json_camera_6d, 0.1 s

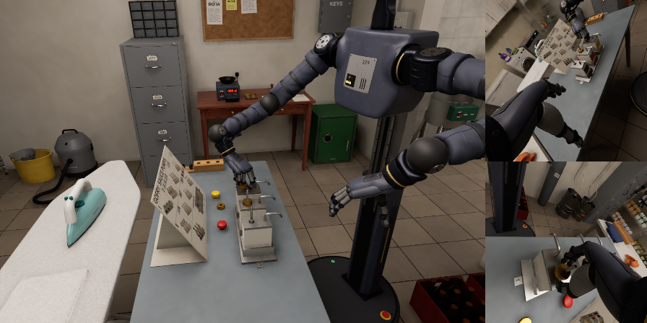R 3 90 1248, 2 89 46, 80 26 -54, 39, tips 15 20 124, 24 73 125, 6 74 125, -10 40 65, -22 39 60. L 288 131 778, 2 89 46, 86 22 -46, 96, tips 15 12 123, 21 -106 124, 4 -106 125, -13 -107 122, -28 -104 102. Base. Camera 807, -2 -89 -46
{"right": {"position": [0.003, 0.090, 1.248], "rotation": [0.594, -0.382, 0.707, 0.804, 0.258, -0.536], "gripper": 0.039, "thumb": [0.015, 0.020, 0.124], "index": [0.024, 0.073, 0.125], "middle": [0.006, 0.074, 0.125], "ring": [-0.010, 0.040, 0.065], "little": [-0.022, 0.039, 0.060]}, "left": {"position": [0.288, 0.131, 0.778], "rotation": [0.509, -0.405, 0.759, 0.861, 0.219, -0.460], "gripper": 0.096, "thumb": [0.015, 0.012, 0.123], "index": [0.021, -0.106, 0.124], "middle": [0.004, -0.106, 0.125], "ring": [-0.013, -0.107, 0.122], "little": [-0.028, -0.104, 0.102]}, "base": [0.000, 0.000, 0.000]}

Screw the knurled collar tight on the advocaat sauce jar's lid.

{"right": {"position": [0.003, 0.090, 1.247], "rotation": [0.597, -0.382, 0.706, 0.802, 0.260, -0.537], "gripper": 0.030, "thumb": [0.015, 0.025, 0.124], "index": [0.024, 0.068, 0.125], "middle": [0.006, 0.069, 0.125], "ring": [-0.010, 0.040, 0.066], "little": [-0.021, 0.039, 0.060]}, "left": {"position": [0.288, 0.132, 0.777], "rotation": [0.509, -0.406, 0.759, 0.861, 0.219, -0.460], "gripper": 0.096, "thumb": [0.015, 0.012, 0.123], "index": [0.021, -0.106, 0.124], "middle": [0.004, -0.106, 0.125], "ring": [-0.013, -0.107, 0.122], "little": [-0.028, -0.104, 0.102]}, "base": [0.000, 0.000, 0.000]}
